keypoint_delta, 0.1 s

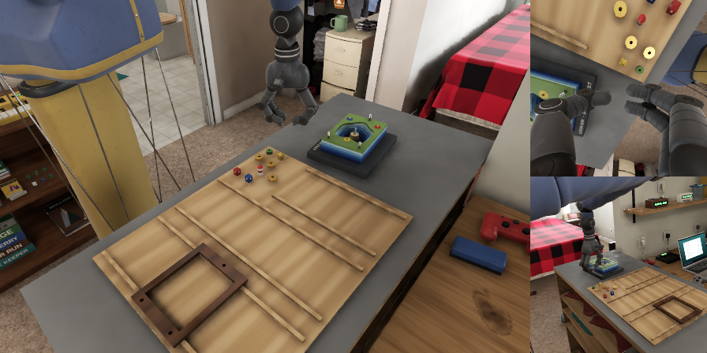R 46 473 818, 2 100 0, -92 2 39, 20, tips 0 -22 159, 15 20 160, -15 20 160. Camera 1438, -2 63 78, 100 4 0

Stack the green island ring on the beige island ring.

R461525500491500504498499497t500500500i500500500m500500500
